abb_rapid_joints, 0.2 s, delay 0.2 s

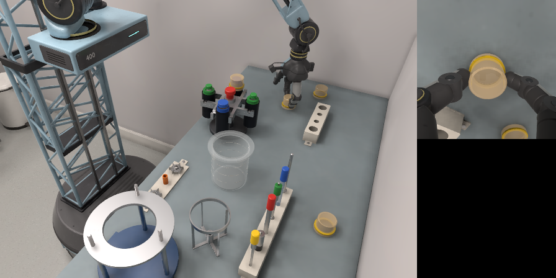R joints -29 58 6 85 -8 38 -87, 698 411 38, -1 1 -100, -57 82 1, 41, tips 0 -32 175, 30 117 163, 0 32 178, -30 118 163. Torso joints 608. Base. Camera 977 -676 746, -39 65 -65, 86 51 0
MoveAbsJ [-28.6,58.2,6.1,84.7,-7.6,37.8,-87.0], vmax, fine, tool0;
g_MoveTo 41.3;
Set_thumb [0.0,-32.1,175.3];
Set_index [30.3,117.0,163.3];
Set_middle [0.0,32.5,177.7];
Set_ring [-30.3,117.6,162.9];
Set_torso [607.7];
Set_base [0.0,0.0,0.0];

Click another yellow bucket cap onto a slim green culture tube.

MoveAbsJ [-27.8,53.6,5.9,87.4,-6.6,39.6,-84.8], vmax, fine, tool0;
g_MoveTo 25.7;
Set_thumb [0.0,-4.3,165.5];
Set_index [30.3,104.6,171.7];
Set_middle [0.0,-11.4,158.7];
Set_ring [-30.3,104.7,171.6];
